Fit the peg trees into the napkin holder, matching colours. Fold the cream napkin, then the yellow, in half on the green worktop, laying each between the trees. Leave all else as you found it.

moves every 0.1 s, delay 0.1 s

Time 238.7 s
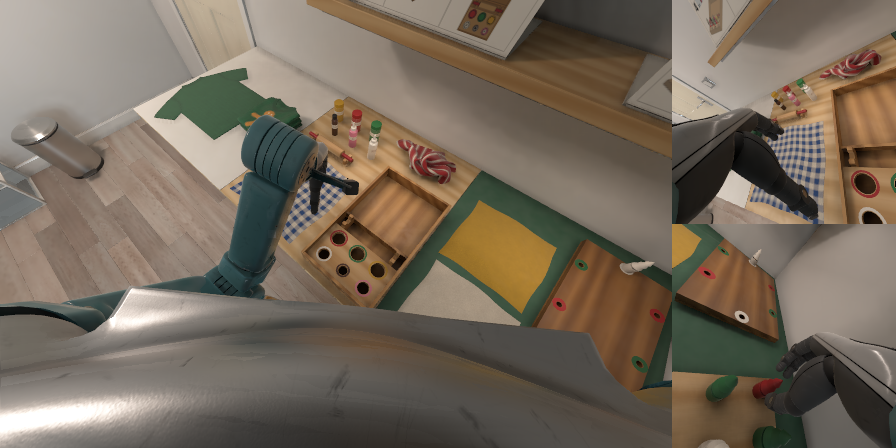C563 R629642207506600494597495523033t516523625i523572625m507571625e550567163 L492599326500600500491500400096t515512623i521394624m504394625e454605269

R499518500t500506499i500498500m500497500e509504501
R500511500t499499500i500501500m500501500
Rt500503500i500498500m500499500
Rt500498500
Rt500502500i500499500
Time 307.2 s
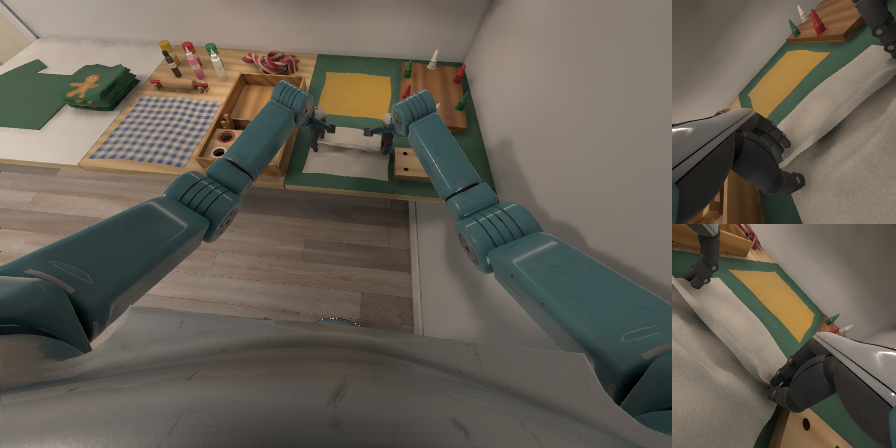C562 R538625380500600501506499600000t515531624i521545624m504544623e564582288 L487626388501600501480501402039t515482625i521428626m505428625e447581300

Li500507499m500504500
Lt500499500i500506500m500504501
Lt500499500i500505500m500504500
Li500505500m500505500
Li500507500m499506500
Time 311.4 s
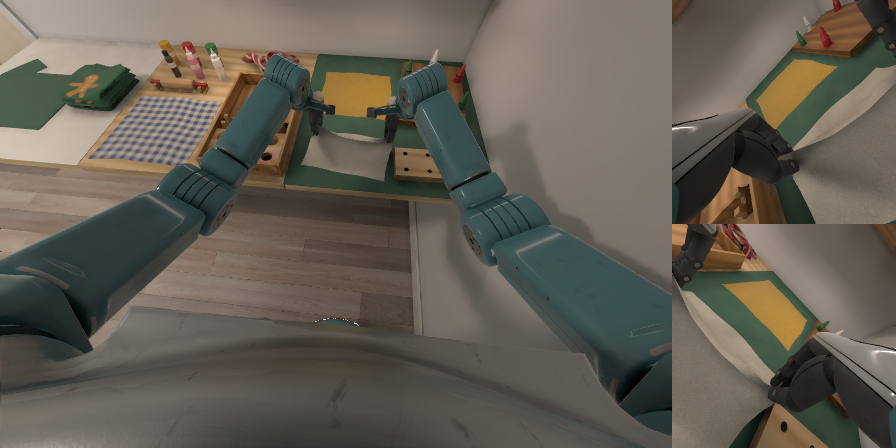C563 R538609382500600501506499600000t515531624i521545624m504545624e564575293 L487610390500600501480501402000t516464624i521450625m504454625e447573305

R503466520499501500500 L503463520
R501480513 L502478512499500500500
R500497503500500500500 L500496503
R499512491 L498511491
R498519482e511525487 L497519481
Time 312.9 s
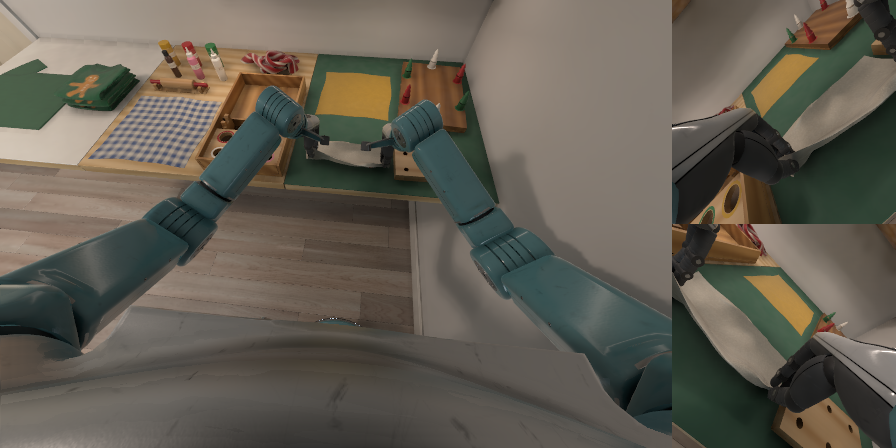C562 R535621362500600501507499600000t515531624i521545624m504545624e574591278 L484621369500600501480501402000t516464624i521450625m504454625e433591290

R498510485e510504492 L497510485
R498509486 L498509486
R499506491 L499506492
hold
hold
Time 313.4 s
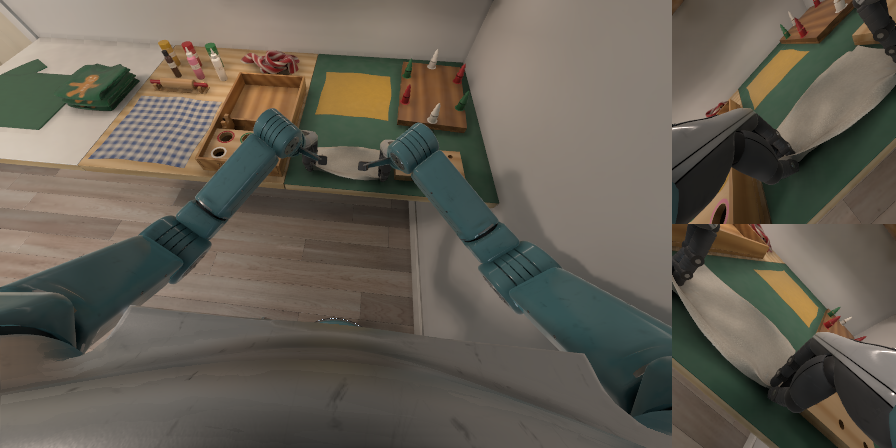C562 R534626355500600500506500600000t515531624i521545624m504545624e577593275 L483625363500600500480501402000t516464624i521450625m504454625e430594286

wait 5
L500501500
hold
hold
Rt500505499i500499500m500502501 Lt499496499i500503499m500499500
Rt500499500i500510502m500512502 L499500499t499503500i500493501m499489501
R499499499t500493500i500523502m500521502 L499500498t499511500i500480501m500480501
R499499498t500490500i500526501m500523501 L499499498t499514500i500483500m500476501
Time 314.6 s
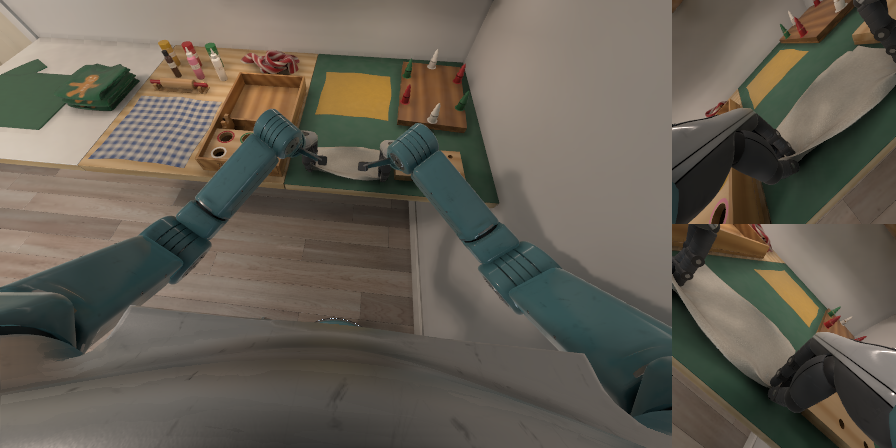C563 R534625355500600500507500600005t515531624i521549625m504552625e577593275 L483625363500600500480500402004t516466624i521447626m504448625e430594286

R499499497 L500498498i500485499m500484500
R500498497m500508499 L500498497
R500497496 L500498496i500496500
R500497496500499500500 L499497496500499500500
R500496496500494500500 L499495497500494500500
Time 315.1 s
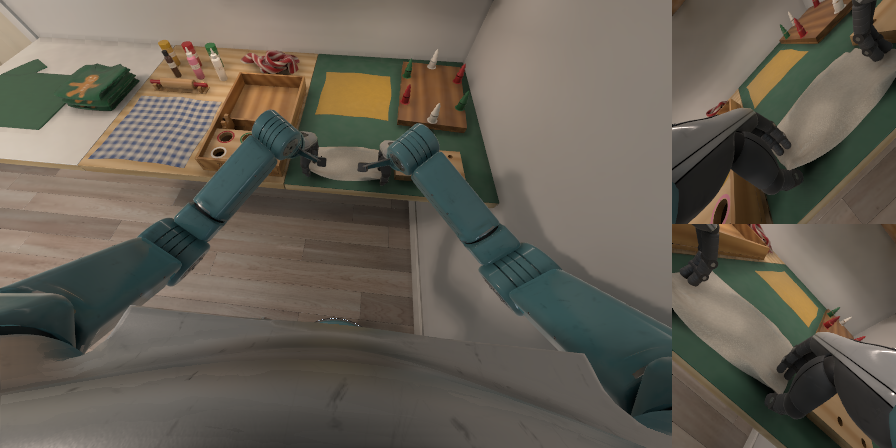C563 R534624354500600500506500600036t515522624i521572625m504572625e578593274 L483625361500600500480500402036t515479624i521428625m504428625e429594285

R501494497500490500500 L500493497500488500500
R502492497500486500500 L501491497500484500500
R502491497501484500500 L500491497500482500500
R502491497501484500500 L500491498501481500500e508496507
R501491497500485500500 L500491498501482501500e505494509
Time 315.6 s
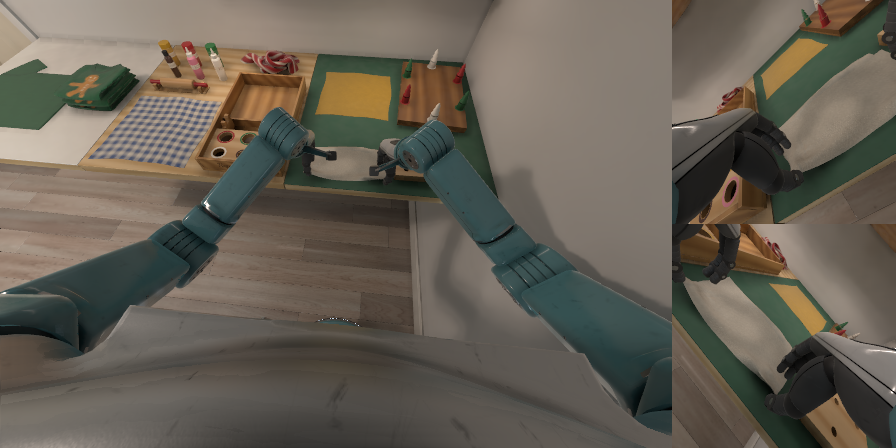C563 R534621352500600501484499599036t515521624i521572625m504572625e585592274 L482621360501600500506500400036t515479624i521428625m504428625e434595286

R501493499500490500500 L499493499500489501500
R501496500
L500499500
hold
hold
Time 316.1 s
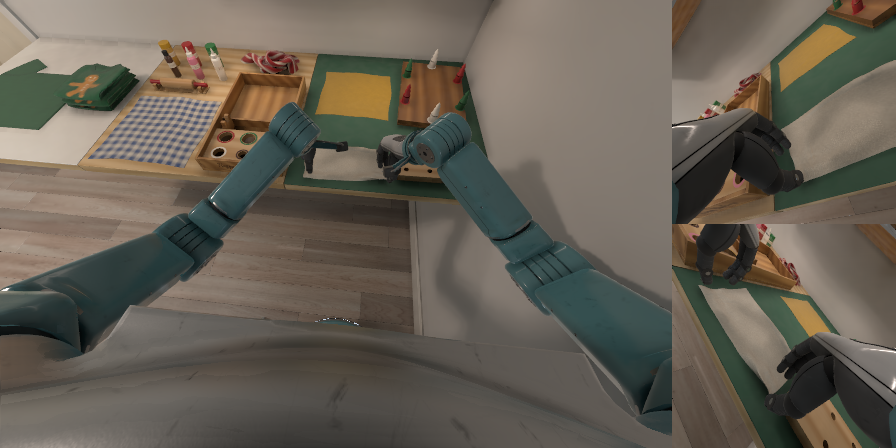C563 R535618351500600502472499596036t515521624i521572625m504572625e587590274 L482618359500600501519501402036t515479624i521428625m504428625e435593288

hold
R499507501499497500500 L501507494500496500500
R499514503499494500500 L501514489500492500500
R500516503500494500500 L501516489500491500500
R500515502500496500500 L501514492500493500500
R500513501500497500500 L501512496
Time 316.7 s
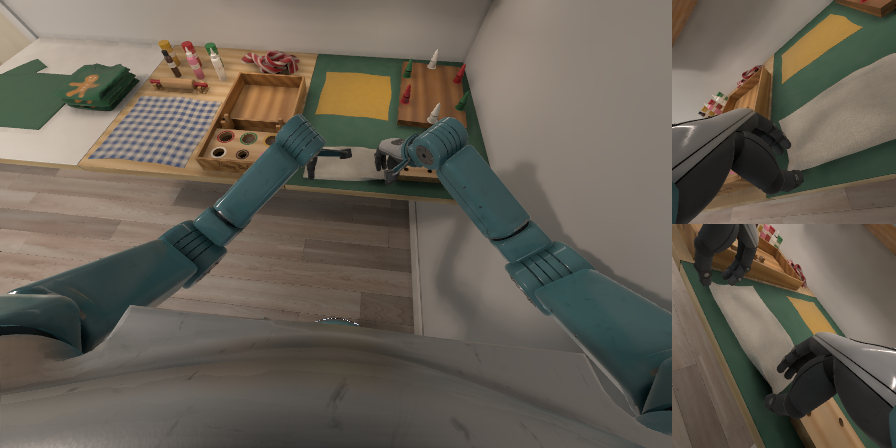C563 R534624352500600501465499594036t515521624i521572625m504572625e587591273 L483624355500600501530501404036t515479624i521428625m504428625e437597284

R500510501 L500510498500499500500
R500505500500500500500 L500506500
hold
R500502500t500500501m500501501
hold
Rt500502500i500498500m500498500 Lt500497500i500502500m500502500
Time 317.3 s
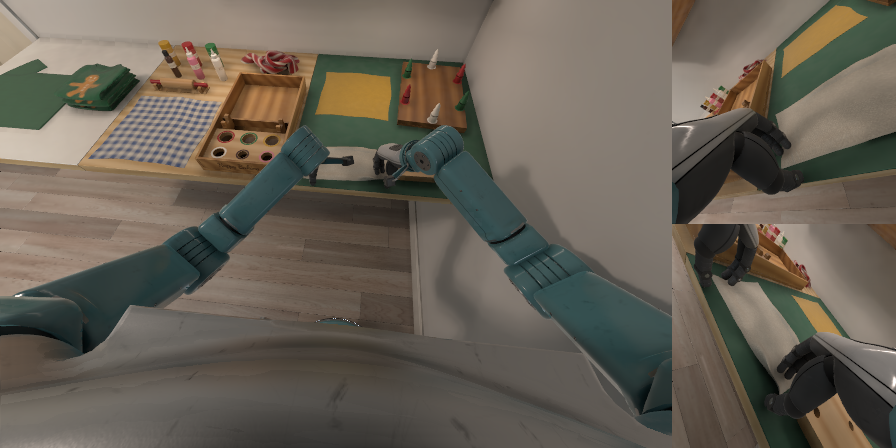C562 R534626353500600501464499593035t515522625i521572625m504572625e587591273 L483626355500600502531502405035t515478624i521429625m504428625e438597283

Rt500505500i500496500m500495500 Lt500495500i500504500m500505500
R500503500i500496500 Li500504500
Rt500505500i500496500m500496500 Lt500496500i500505500m500505500
Rt500506499i500496500m500495500 Lt500497500i500505500m500505500
Rt500507499i500496500 Lt500497500i500505500m500505500
Ri500496500m500495500 Lt500497500i500506500m500505500
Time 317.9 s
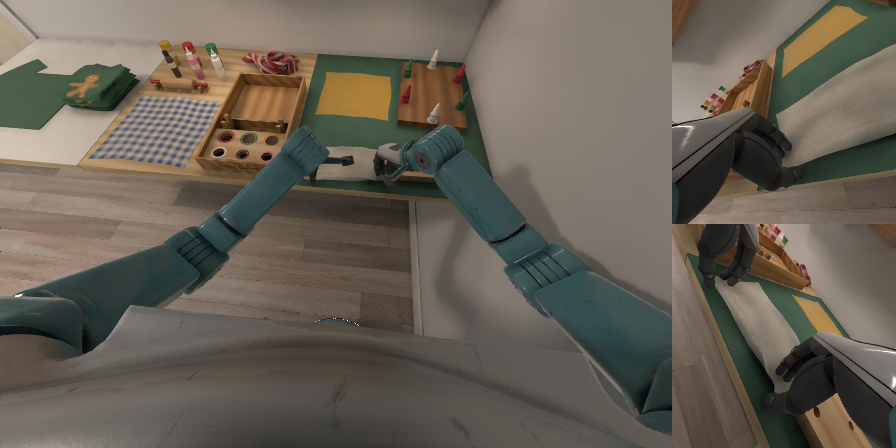C562 R534626353500600501464499593025t515525624i521565625m504564625e587591273 L483626355500600502531502405023t515472624i521433626m504436625e438597283

Rt500505500i500495500m500495500 Lt500497500i500506500m500505500
Rt500504500i500495500m500495500 Lt500497500i500507499m500505500
Rt500504500i500495500m500495500 Lt500497500i500508499m500505500
Rt500505500i500495500m500495500 Lt499497500i500507499m500505500
Rt500506500i500494500m500495500 Lt499497500i500505500m500505500
